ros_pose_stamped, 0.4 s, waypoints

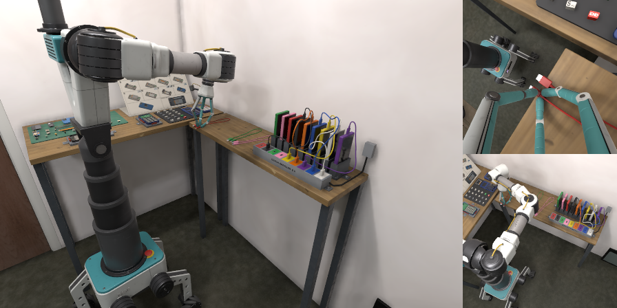R 525 121 863, -27 1 -96, 96 -4 -27, 9, tips 0 -11 199, 9 5 199, -9 5 199. Base. Camera -181 -922 1358, 58 66 -47, 75 -66 0
pose: {position: {x: 0.5253, y: 0.1208, z: 0.8633}, orientation: {x: -0.717, y: -0.684, z: 0.094, w: 0.099}}
gripper: {position: 0.0085}
thumb: {thumb_x: 0.0000, thumb_y: -0.0112, thumb_z: 0.1993}
index: {index_x: 0.0087, index_y: 0.0052, index_z: 0.1992}
middle: {middle_x: -0.0092, middle_y: 0.0053, middle_z: 0.1992}
base: {forward: 0.0000, left: 0.0000, turn_left: 0.000}

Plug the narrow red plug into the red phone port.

pose: {position: {x: 0.5211, y: 0.1202, z: 0.8615}, orientation: {x: -0.723, y: -0.690, z: 0.011, w: 0.009}}
gripper: {position: 0.0083}
thumb: {thumb_x: 0.0000, thumb_y: -0.0102, thumb_z: 0.1993}
index: {index_x: 0.0095, index_y: 0.0054, index_z: 0.1996}
middle: {middle_x: -0.0098, middle_y: 0.0055, middle_z: 0.1993}
base: {forward: -0.0001, left: 0.0002, turn_left: 0.000}
